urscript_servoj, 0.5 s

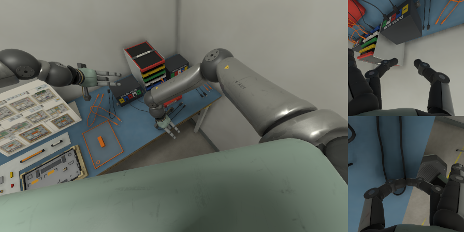R joints 80 0 -125 83 -61 -8 -46, 452 -18 13, 4 -12 -99, -76 -65 5, 0, tips 0 -9 130, 23 95 136, 0 6 132, -23 97 133. L joints 109 59 -121 114 -40 -22 34, 642 266 294, 65 -15 -75, 22 98 0, 34, tips 0 27 145, 23 -102 129, 0 -25 146, -23 -103 129. Torso joints 888. Base. Camera 121 -10 756, 47 -9 -88, -19 -98 0
servoj([1.4032, -0.0052, -2.1775, 1.4467, -1.0692, -0.1480, -0.7964]) # right
rq_move(255) # right
set_thumb([0.000, -0.009, 0.130]) # right
set_index([0.023, 0.095, 0.136]) # right
set_middle([0.000, 0.006, 0.132]) # right
set_ring([-0.023, 0.097, 0.133]) # right
servoj([1.9051, 1.0366, -2.1041, 1.9847, -0.6957, -0.3890, 0.5912]) # left
rq_move(186) # left
set_thumb([0.000, 0.027, 0.145]) # left
set_index([0.023, -0.102, 0.129]) # left
set_middle([0.000, -0.025, 0.146]) # left
set_ring([-0.023, -0.103, 0.129]) # left
set_torso([0.888])
set_base([0.000, 0.000, 0.0000])

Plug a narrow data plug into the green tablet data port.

servoj([1.5185, 0.0523, -2.0873, 1.6053, -1.1658, -0.1126, -0.6994]) # right
set_thumb([0.000, -0.005, 0.128]) # right
set_index([0.023, 0.093, 0.136]) # right
set_middle([0.000, 0.000, 0.129]) # right
set_ring([-0.023, 0.090, 0.138]) # right
servoj([1.9053, 1.0370, -2.1040, 1.9856, -0.6960, -0.3897, 0.5916]) # left
set_index([0.023, -0.103, 0.129]) # left
